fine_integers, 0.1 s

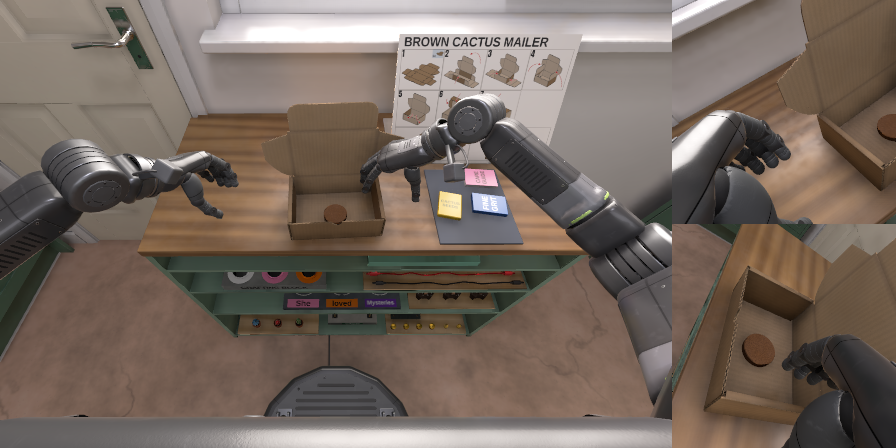R 493 -115 897, 0 0 -100, 28 96 0, 91, tips 15 -7 124, 21 100 126, 4 100 126, -12 101 122, -27 99 105. L 442 213 942, 2 -34 -94, -98 19 -9, 56, tips 15 -12 124, 21 -82 125, 4 -83 125, -12 -83 122, -28 -84 109. Base. Head 0 55. Camera 74 1 1401, 55 0 -83, 0 -100 0
49271,-11487,89658,-4406,-31077,27,9143,1507,-653,12445,2125,9997,12564,376,9983,12561,-1220,10055,12192,-2749,9942,10495,44192,21312,94234,18320,-22587,4134,5590,1508,-1153,12445,2069,-8218,12535,433,-8268,12534,-1212,-8314,12180,-2757,-8441,10904,0,0,0,-5,9600

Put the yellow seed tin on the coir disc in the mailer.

49271,-13522,89554,-7369,-30508,32,9114,1514,-568,12448,2092,9903,12566,381,9921,12559,-1200,10045,12183,-2748,9932,10518,44205,21275,94244,18331,-22603,4115,5618,1519,-1093,12467,2072,-8246,12536,428,-8261,12531,-1208,-8308,12184,-2766,-8443,10902,4,-13,-1,-12,9597
